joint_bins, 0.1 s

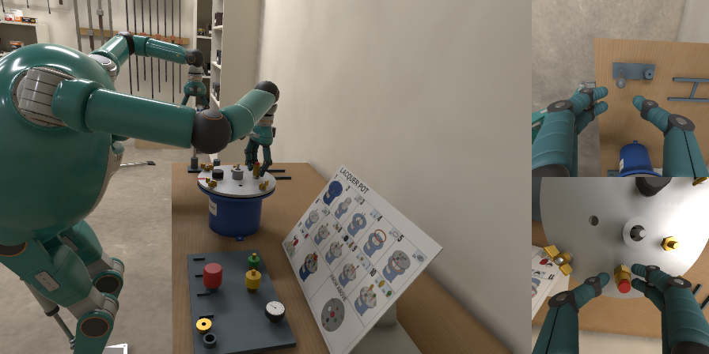R joints 93 38 -55 79 -99 99 129, 558 -71 197, -1 6 -100, -31 95 6, 30, tips 0 -24 145, 12 23 147, -12 23 147. L joints 94 108 -74 115 -75 83 28, 395 423 249, 1 0 -100, 100 -1 1, 34, tips 0 26 145, 12 -25 147, -12 -25 146. Torso joints 434. Base. Camera 296 -1024 561, 27 89 -37, 96 -26 9

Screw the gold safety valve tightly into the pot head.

131 126 125 123 131 129 85 60 128 128 128 128 128 128 128 128 128 128 128 128 128 128 128 128 69 128 128 128 128 128 128 128 128 128 128 128 128 128
